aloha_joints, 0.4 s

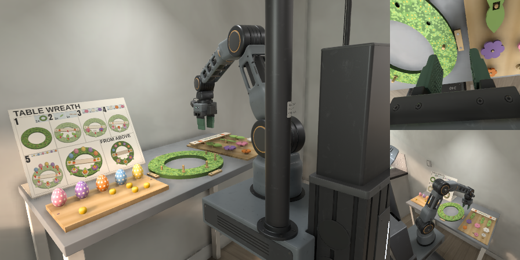R joints 13 20 99 1 61 -17, 503 -98 122, 0 1 -100, 7 -100 -1, 43. Torso joints 454. Base. Camera -385 625 347, 78 -58 -21, -61 -79 -6
[0.224, 0.352, 1.722, 0.013, 1.070, -0.304, 0.46, 0.454, 0.000, 0.000, 0.000]

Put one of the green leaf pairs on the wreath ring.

[0.333, 0.575, 1.560, 0.008, 1.005, -0.432, 0.46, 0.454, 0.000, 0.000, 0.000]
